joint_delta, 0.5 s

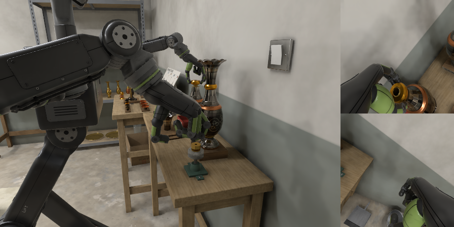R joints 98 116 -77 141 -97 75 -145, 286 -410 240, 0 0 -100, 99 -17 0, 26, tips 17 18 106, 16 76 108, 6 44 74, -10 40 66, -21 39 59. L joints 103 53 -90 100 82 -67 30, 544 211 267, -1 0 -100, -94 34 1, 43, tips 16 -18 124, 24 -74 125, 7 -76 125, -10 -43 56, -22 -42 51. Torso joints 447. Base. Camera 178 -793 429, 22 93 -30, 97 -23 -2

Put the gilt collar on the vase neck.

R500500500500500500500499t500500500i500500500m500500499r500500500l500500500 L486504496508487512506485t501489498i499506499m500505499r500500499l501501501 B500500500
